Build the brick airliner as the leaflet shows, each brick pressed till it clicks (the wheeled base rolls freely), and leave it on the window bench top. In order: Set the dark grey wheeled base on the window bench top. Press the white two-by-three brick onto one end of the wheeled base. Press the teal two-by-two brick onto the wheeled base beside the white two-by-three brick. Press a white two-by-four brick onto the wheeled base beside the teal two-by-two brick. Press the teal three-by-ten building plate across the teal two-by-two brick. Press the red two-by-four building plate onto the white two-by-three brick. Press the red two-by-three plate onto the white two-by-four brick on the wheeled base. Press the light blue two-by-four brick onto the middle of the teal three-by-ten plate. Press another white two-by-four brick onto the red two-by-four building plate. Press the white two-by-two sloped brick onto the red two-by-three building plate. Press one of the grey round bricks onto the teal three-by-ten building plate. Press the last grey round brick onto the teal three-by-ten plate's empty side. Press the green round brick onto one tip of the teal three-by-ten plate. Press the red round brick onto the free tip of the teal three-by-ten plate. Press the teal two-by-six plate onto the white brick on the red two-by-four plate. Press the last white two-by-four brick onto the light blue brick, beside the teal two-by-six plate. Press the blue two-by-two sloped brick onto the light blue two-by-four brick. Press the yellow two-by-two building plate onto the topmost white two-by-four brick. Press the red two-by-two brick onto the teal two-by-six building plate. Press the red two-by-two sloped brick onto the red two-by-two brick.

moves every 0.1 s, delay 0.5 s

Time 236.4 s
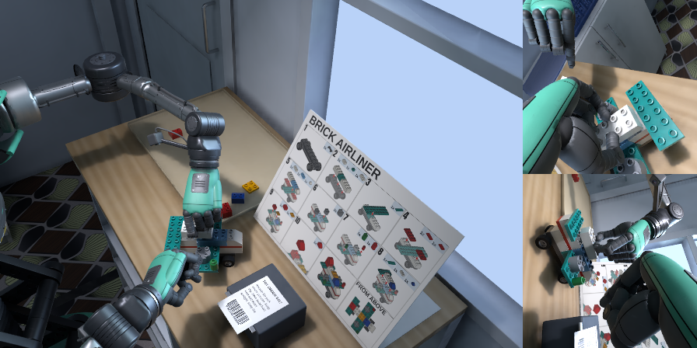C544 R470688378561571535487465593000t521544580i517548624m506544575r490540566l478539560e387674281 L467696415502600498506502600008t518470607i518438608m507455563r490457556l478459551e409654495

L498501500
Le500496501
hold
L500501500
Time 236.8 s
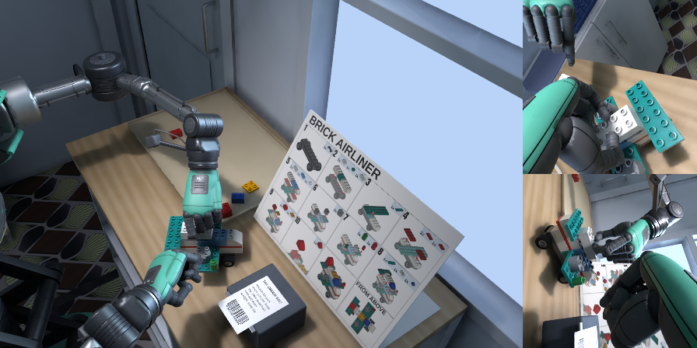C544 R470688378561571535487465593000t521544580i517548624m506544575r490540566l478539560e387674281 L467697415502600500503500600008t518470607i518438608m507455563r490457556l478458552e409654496

hold
L500502501
Li501505498
Lt500495498
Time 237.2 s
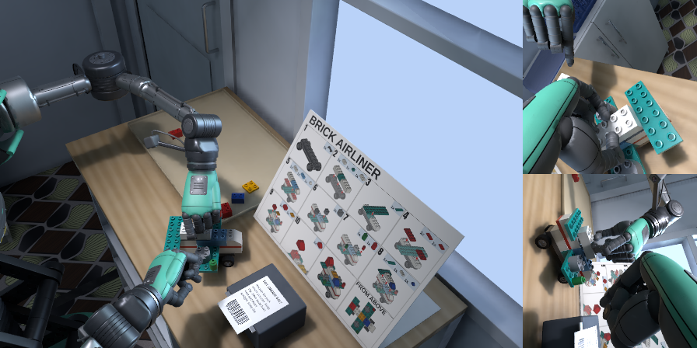C544 R470688378561571535487465593000t521544580i517548624m506544575r490540566l478539560e387674281 L466697415502600500503500600008t518469607i518438608m507455563r490457556l478458552e409653496

Lt500494498i501507497l501500500
L500502500
Lt500492497i501508496
Lt500491497i502509496m500500499l500500499
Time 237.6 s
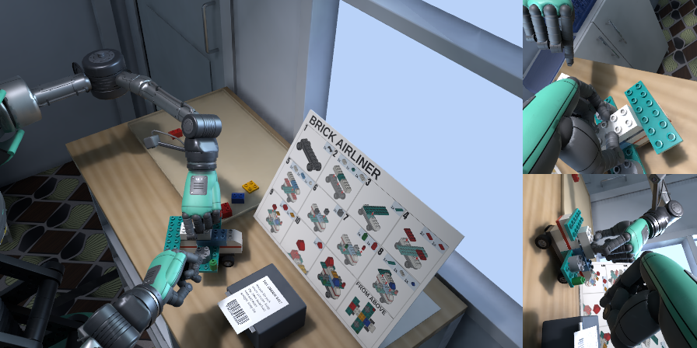C544 R470688378561571535487465593000t521544580i517548624m506544575r490540566l478539560e387674281 L467697415502600500503500600008t518469607i518438608m507455563r490457556l478458552e409653496

Lt500490496i502510495
hold
L500499500
L500497500
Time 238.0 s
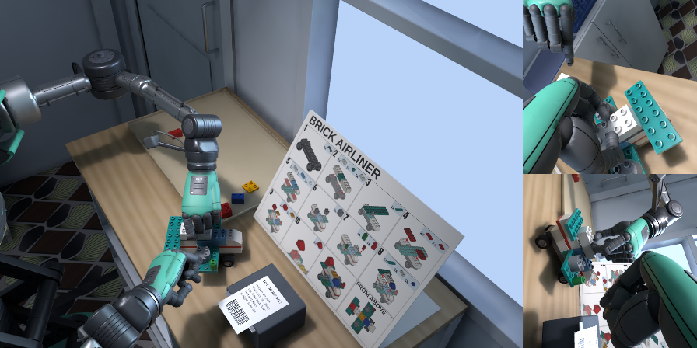C544 R470688378561571535487465593000t521544580i517548624m506544575r490540566l478539560e387674281 L467697415502600500503500600008t517469607i518438608m507455563r490457556l478458551e409653496

Lt501492497i502509496
Lt500495498i501506497
L500499500t500496498i501505498
Lm500500501
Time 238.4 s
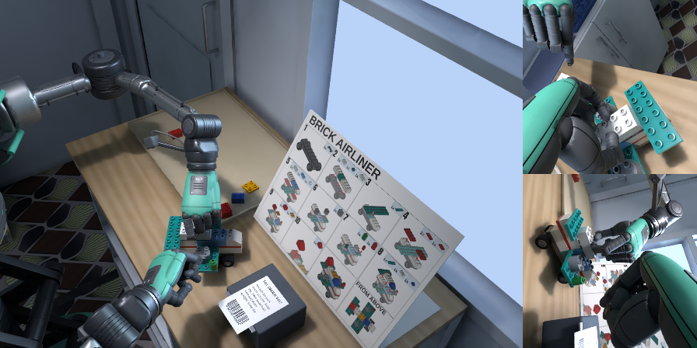C544 R470688378561571535487465593000t521544580i517548624m506544575r490540566l478539560e387674281 L467697415502600500503500600008t517469607i518438608m507455562r490457556l478458551e409653496

Ll501500501
L500500501501499499500
L500500501502499499500
L500500501502499500500
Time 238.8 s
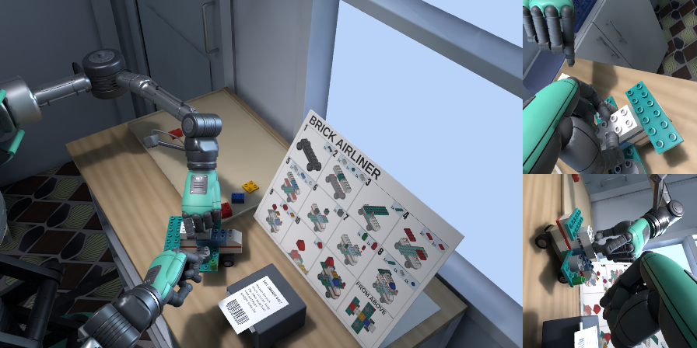C544 R470688378561571535487465593000t521544580i517548624m506544575r490540566l478539560e387674281 L467696415502600500503500600008t517469607i518438608m507455562r490457556l478458551e409653496

hold
L499500500
L498500500
L498501500
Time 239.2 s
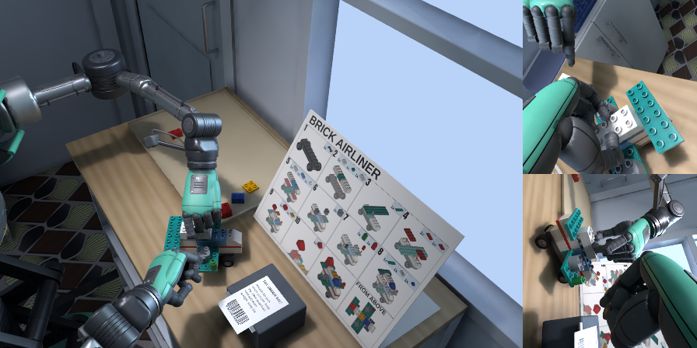C544 R470688378561571535487465593000t521544580i517548624m506544575r490540566l478539560e387674281 L467696415503600501502499600008t517469607i518438608m507455563r490457556l478458551e409653496

L499501500
L500501500
L500501500
L500501500
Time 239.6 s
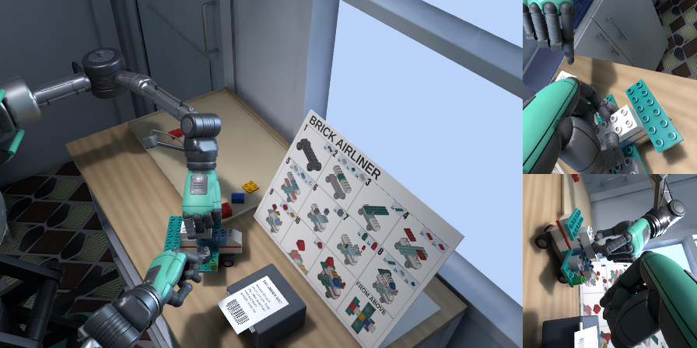C544 R470688378561571535487465593000t521544580i517548624m506544575r490540566l478539560e387674281 L467697415502600502501498600008t517469607i518438608m507455563r490457556l478458551e409652496

L500501501
Lt501494497i501506497
L500501500t500495498i501505498
Li501506497
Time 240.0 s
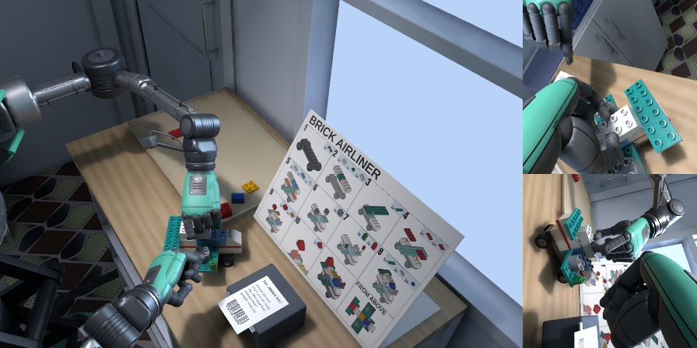C544 R470688378561571535487465593000t521544580i517548624m506544575r490540566l478539560e387674281 L466697415502600502501498600008t517469607i518438608m507455563r490457556l478458551e409653496

Lt500493497
Lt500492497i501507497
Lt501491496i502508496m500500499
L500502500t501490495i502510495
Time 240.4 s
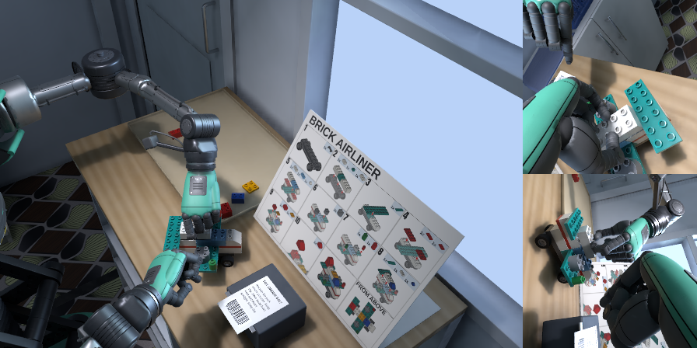C544 R470688378561571535487465593000t521544580i517548624m506544575r490540566l478539560e387674281 L466697415502600502501498600008t518469607i518438608m507455563r490457556l478458551e409653496

L500504500
L500507500
L500510500l500500499
L500512500
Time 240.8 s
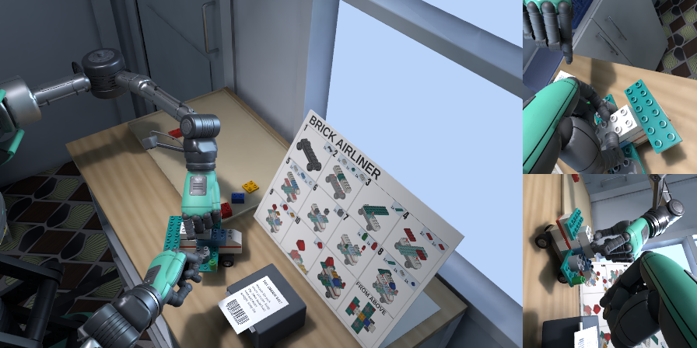C544 R470688378561571535487465593000t521544580i517548624m506544575r490540566l478539560e387674281 L466697415502600502501498600008t517469607i518438608m507455563r490457556l478458551e409653496

L500515500
L500516500
L500518500i501510497
L500520500
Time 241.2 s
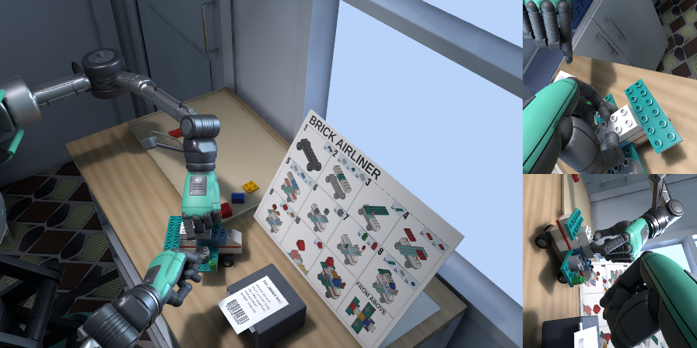C544 R470688378561571535487465593000t521544580i517548624m506544575r490540566l478539560e387674281 L466697415502600502501498600008t518469607i518438607m507455562r490457556l478458551e409653496

L500520500
L500518500
L500510500
L500501500
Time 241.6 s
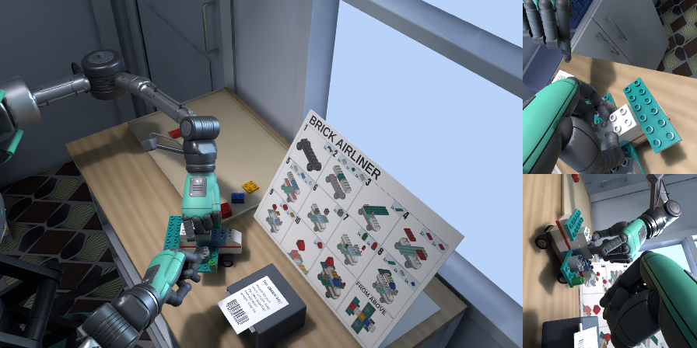C544 R469687379561571535487465593000t521544580i517548624m506544575r490540566l478539560e387674281 L466698415503600501501499600008t518469606i518437606m507455562r490457556l478458550e408654496

L501500500
L501500500
hold
L499501500
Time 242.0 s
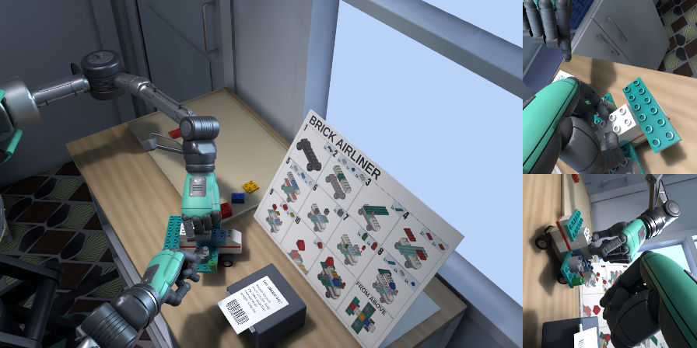C544 R469687379562571535487465593000t521544580i517548624m506544575r490540566l478539560e387674281 L466699416503600501501499600008t517469605i518437606m507455562r490457556l478458550e408654496

hold
L500501500
Li502508496
Lt501496498i501504498
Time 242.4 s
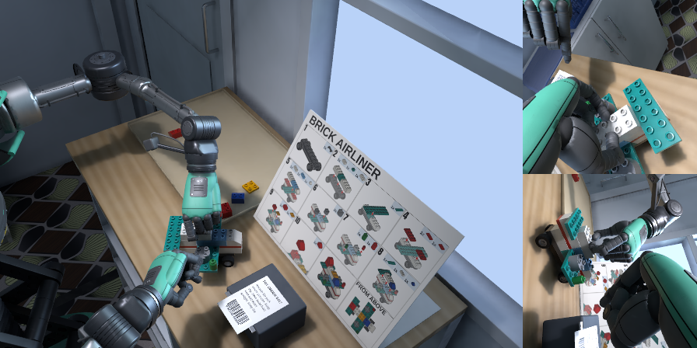C544 R470688378561571535487465593000t521544580i517548624m506544575r490540566l478539560e387674280 L467698415502600502502498600008t517470607i518438607m507455562r490457556l478458550e409654496

L500500500t500501500i500500501
L500499500i500499500
Lt500502500i500498500
L500493500t500502500e499494500
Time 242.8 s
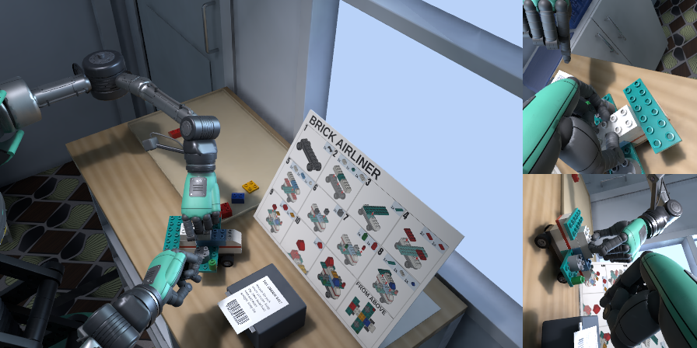C544 R470688378561571535487465593000t521544580i517548624m506544575r490540566l478539560e387674281 L466698415502600502501498600008t517470607i518438607m507455562r490457556l478458550e409654496

L500485500i499498500m500501502r500501502l500501501e500490499
L500480500i499498500m500501506r500502503l501502505
L499482500m500500507r500502507l500501504
L500487500m500499507r500501505l501502504
